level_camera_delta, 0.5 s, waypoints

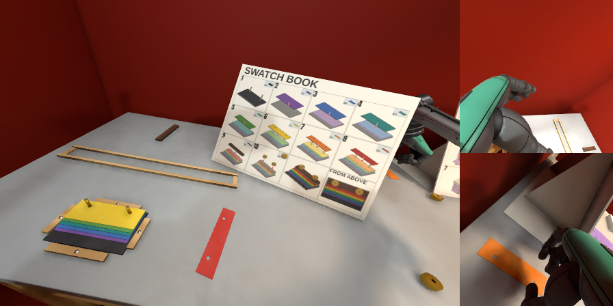R 620 271 428, 0 100 -1, 100 0 -7, 23, tips 17 20 107, 17 73 108, 6 43 75, -10 40 66, -21 39 59. L -335 -81 -134, 20 36 91, 98 -10 -18, 96, tips 15 12 123, 21 -106 124, 4 -106 125, -13 -107 122, -28 -104 102. Base. Head -20 14. Camera 305, 7 57 82, 99 -13 0

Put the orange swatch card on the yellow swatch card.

R507537499500505500499t500501500i500499500m500500500r500500500l500500500 L500500500 E501500
